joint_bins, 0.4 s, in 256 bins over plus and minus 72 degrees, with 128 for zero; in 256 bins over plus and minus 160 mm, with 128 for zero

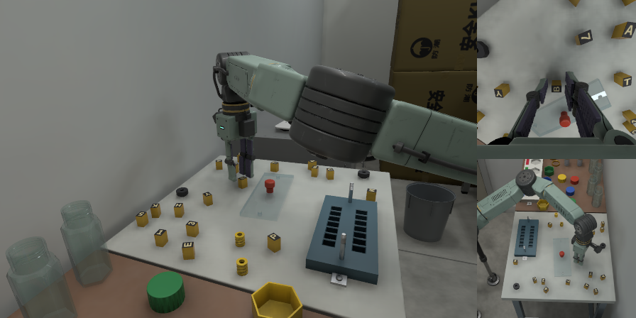R joints -54 109 87 88 71 93 -24, 767 79 40, 0 0 -100, -19 -98 0, 31. Torso joints 476. Base. Camera 319 585 332, 62 -70 -36, -76 -65 -5

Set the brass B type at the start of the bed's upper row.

128 127 129 129 129 127 128 30 128 128 128 128
